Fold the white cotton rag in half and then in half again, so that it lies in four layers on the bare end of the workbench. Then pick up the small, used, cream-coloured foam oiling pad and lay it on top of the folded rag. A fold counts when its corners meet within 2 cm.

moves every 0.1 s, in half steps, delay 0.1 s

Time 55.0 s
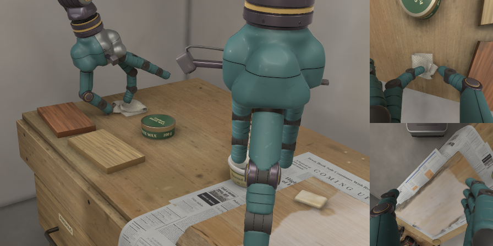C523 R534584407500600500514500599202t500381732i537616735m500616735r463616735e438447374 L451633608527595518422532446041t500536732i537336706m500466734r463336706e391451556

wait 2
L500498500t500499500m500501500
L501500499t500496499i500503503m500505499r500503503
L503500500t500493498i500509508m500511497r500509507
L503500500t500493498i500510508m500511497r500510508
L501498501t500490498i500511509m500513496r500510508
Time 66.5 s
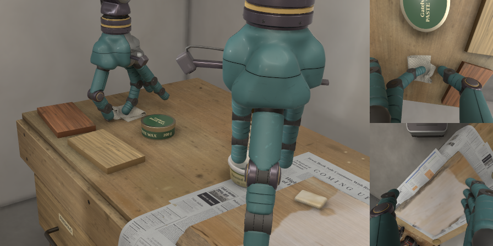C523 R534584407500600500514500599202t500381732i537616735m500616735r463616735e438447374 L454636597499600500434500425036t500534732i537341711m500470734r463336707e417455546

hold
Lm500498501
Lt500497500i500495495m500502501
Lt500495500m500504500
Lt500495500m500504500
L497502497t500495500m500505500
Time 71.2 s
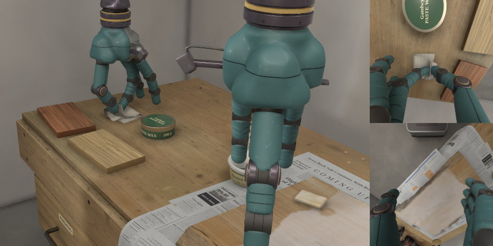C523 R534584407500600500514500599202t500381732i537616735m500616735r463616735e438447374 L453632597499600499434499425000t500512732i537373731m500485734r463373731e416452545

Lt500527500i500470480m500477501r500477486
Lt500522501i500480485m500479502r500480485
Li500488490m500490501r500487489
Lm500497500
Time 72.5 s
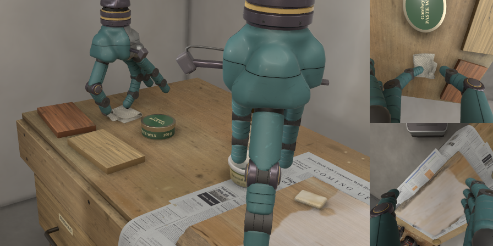C523 R534584407500600500514500599202t500381732i537616735m500616735r463616735e438447374 L453630597499600499434499425050t500540732i537336707m500462734r463336707e415452544

hold
L497496500
hold
hold
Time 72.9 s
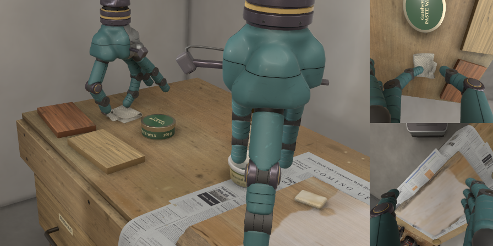C523 R534584407500600500514500599202t500381732i537616735m500616735r463616735e438447374 L453630597499600499434499425050t500540732i537336707m500462734r463336707e415451544

hold
L496502496
L494510491
L494516491
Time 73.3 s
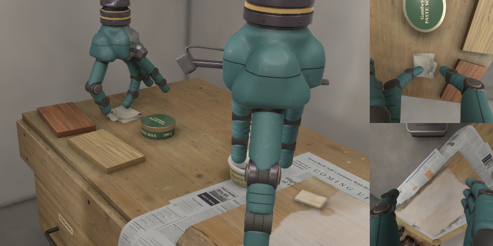C523 R534584407500600500514500599202t500381732i537616735m500616735r463616735e438447374 L453631596499600499434499425050t500540732i537336707m500462734r463336707e415452544

L494518494
L496516496
L496510496
L497502497
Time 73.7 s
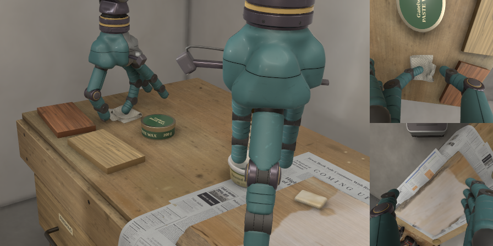C523 R534584407500600500514500599202t500381732i537616735m500616735r463616735e438447374 L452635595499600499434499425050t500540732i537336707m500462734r463336707e416454546

hold
hold
L497498497
L499500499
L499500499m500500501
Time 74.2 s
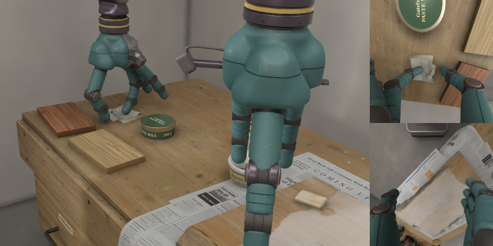C523 R534584407500600500514500599202t500381732i537616735m500616735r463616735e438447374 L452636595499600499434499425050t500540732i537336707m500462734r463336707e417454546

L497500497
L497502497
hold
Lt500499500m500501500
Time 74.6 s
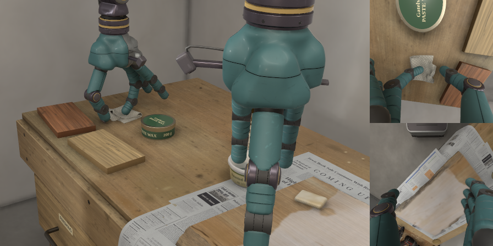C523 R534584407500600500514500599202t500381732i537616735m500616735r463616735e438447374 L452636596499600500434500425049t500540732i537336707m500463734r463336707e417454546

L500502500t500494499i500504504m500508498r500504504
L501502501t500495500i500499500m500504500r500499500
L501500501t500501500m500498501
L501498501t500497499i500501500m500503500r500501500
L501500501t500498500i500499499m500499501r500500499
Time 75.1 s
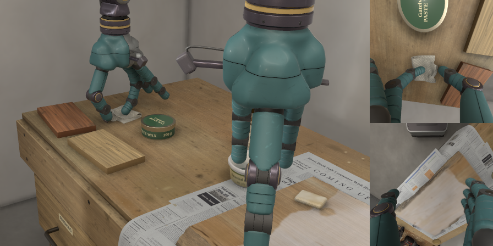C523 R534584407500600500514500599202t500381732i537616735m500616735r463616735e438447374 L453636596499600500434499425041t500537732i537337708m500468733r463336707e417455546

L503500503t500496500m500502501r500498498
L503500503t500497501m500501502
L501500504t500496501m500501502
L503500503t500496501m500501502
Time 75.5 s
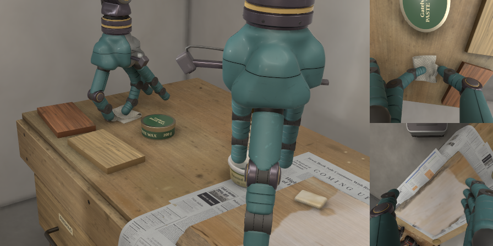C523 R534584407500600500514500599202t500381732i537616735m500616735r463616735e438447374 L454636597499600500434499425033t500534732i537339709m500472733r463341711e417456546

L501500501t500495500m500502502
L501500501t500494500m500502502
L503502503t500494499m500502501
L503504503t500494500m500503501
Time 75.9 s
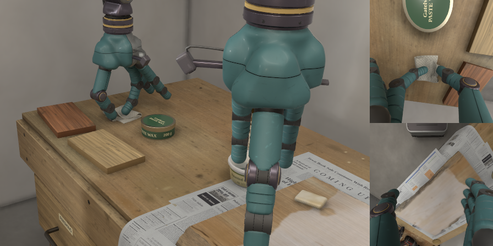C523 R534584407500600500514500599202t500381732i537616735m500616735r463616735e438447374 L455636598499600500434499425021t500528732i537338709m500478734r463340710e418457547

L503502503t500495500m500503501
L501502501t500495500
L500502500t500495500m500502501
Lt500494500m500502501
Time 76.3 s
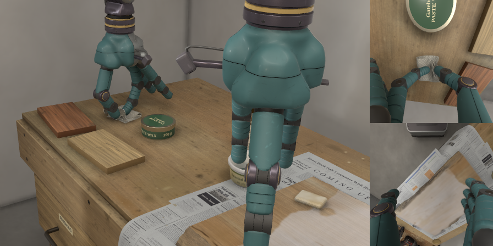C523 R534584407500600500514500599202t500381732i537616735m500616735r463616735e438447374 L456636599499600500434499425011t500523732i537338709m500483733r463340710e418457547

Lt500494500m500503501
Lt500494499m500503501
L496504499t500495498i500498498m500504499r500497497
Lt500490496i500503502m500513495r500501501
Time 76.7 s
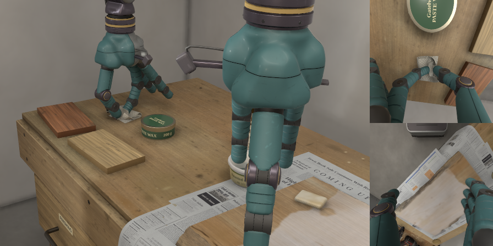C523 R534584407500600500514500599202t500381732i537616735m500616735r463616735e438447374 L456636599499600500434499425006t500519733i537338709m500485734r463340710e418457547

Lt500485493i500508507m500520491r500507505
Lt500486494i500510508r500510508
L499502499i500509506r500510508
L499496499i500507505r500510507
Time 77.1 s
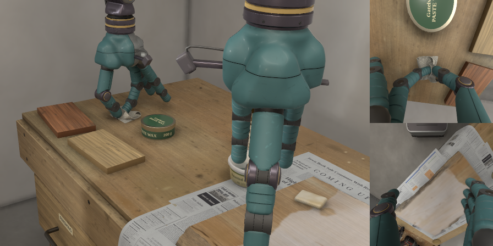C523 R534584407500600500514500599202t500381732i537616735m500616735r463616735e438447374 L456636599499600499434499425000t500517731i537351719m500488733r463348717e418458547

L499490499i500503502r500509506
L499486499i500499499r500506504
L500478500r500508505
L501472499i500497498
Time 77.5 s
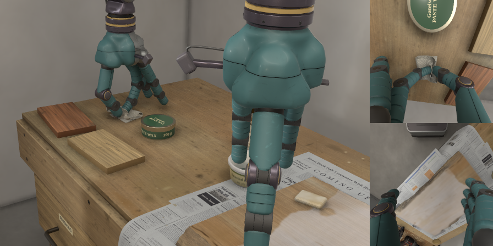C523 R534584407500600500514500599202t500381732i537616735m500616735r463616735e438447374 L456635600499600499434499425000t500516731i537362727m500488733r463358724e418456546

L501478499
Li500495497r500503501
Lr500503501
Lr500503501
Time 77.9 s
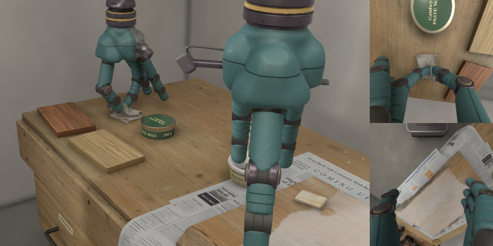C523 R534584407500600500514500599202t500381732i537616735m500616735r463616735e438447374 L457632600499600499434499425000t500516731i537361726m500488733r463365728e417455546

Lr500505502
L506488497r500506503
L516480499r500506503
L524474499r500505502
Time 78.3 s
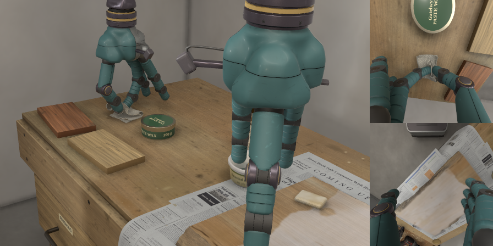C523 R534584407500600500514500599202t500381732i537616735m500616735r463616735e438447374 L458631600499600499434499425000t500516731i537358725m500488733r463371731e418454545

L527474502
L525480503
L523486503r500501500
L514492503
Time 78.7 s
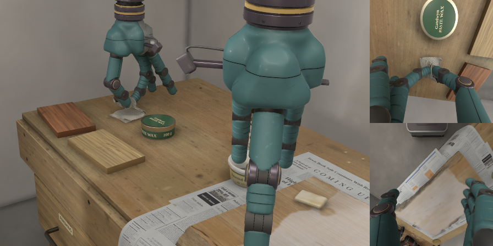C523 R534584407500600500514500599202t500381732i537616735m500616735r463616735e438447374 L464627600499600499434498425000t500516731i537358724m500488733r463376732e419454544

hold
hold
hold
L493504493500508497500
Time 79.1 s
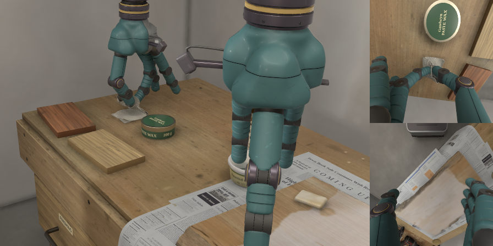C523 R534584407500600500514500599202t500381732i537616735m500616735r463616735e438447374 L465627601499600499434498425000t500516731i537358724m500488733r463376732e420454544

L490514487499516499500
L487522487500518500500
L490524487500516500500
L492516491500510500500
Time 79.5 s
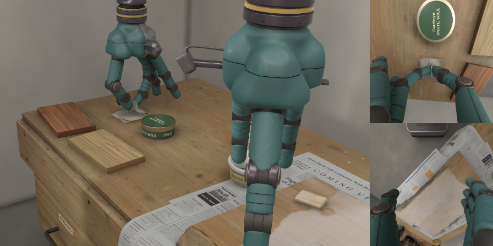C523 R534584407500600500514500599202t500381732i537616735m500616735r463616735e438447374 L464630599499600499427499432000t500516731i537358724m500488733r463376732e419455545

L496502496
hold
hold
hold
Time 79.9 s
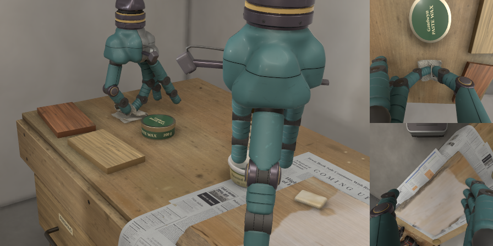C523 R534584407500600500514500599202t500381732i537616735m500616735r463616735e438447374 L463632598499600499424499435000t500516731i537358724m500488733r463376732e419456546

L496498496m500517493r500499500
L490496493t500492497i500493495m500511496r500487494
L489496491t500503499m500497500r500473485
L490494493t500504501i500483487m500494502r500471481
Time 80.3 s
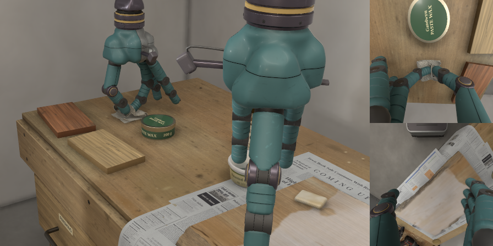C523 R534584407500600500514500599202t500381732i537616735m500616735r463616735e438447374 L462632597499600499424499435000t500517731i537356723m500488733r463368729e419456546

L493496493t500510500i500486489m500487502r500476483
L494496494t500505501m500493502r500484488
L493496493t500508500i500492493m500492500r500491493
L492496494t500503500i500493494m500498500
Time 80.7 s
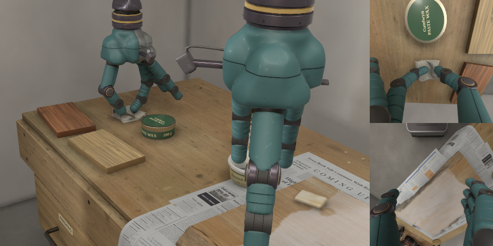C523 R534584407500600500514500599202t500381732i537616735m500616735r463616735e438447374 L461632596499600499424499435017t500524732i537342712m500478735r463337708e418455545

L492496494t500508500m500493500
L492496494t500508500m500492500r500496497
hold
hold
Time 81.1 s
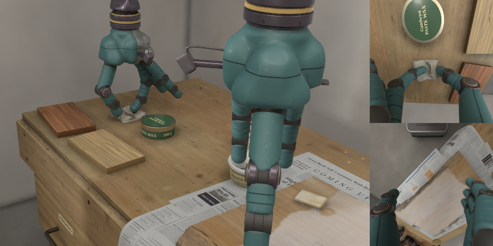C523 R534584407500600500514500599202t500381732i537616735m500616735r463616735e438447374 L460632595499600499424499435033t500532732i537336707m500471734r463338709e418455545

Lr500498498
hold
Lt500497500m500502500
L500496497t500498500r500499499
L503496497t500495499i500503503m500507498r500501501
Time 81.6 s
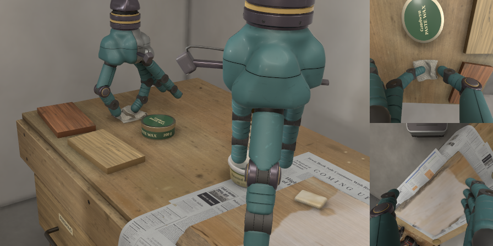C523 R534584407500600500514500599202t500381732i537616735m500616735r463616735e438447374 L460632595499600499424499435037t500534732i537336707m500469734r463338709e418455545

L504496496t500496500i500500499m500504500r500498498
L503498497t500496500i500499499m500503500r500497497
L503498497t500496500m500502501
L500498497t500496501m500503501
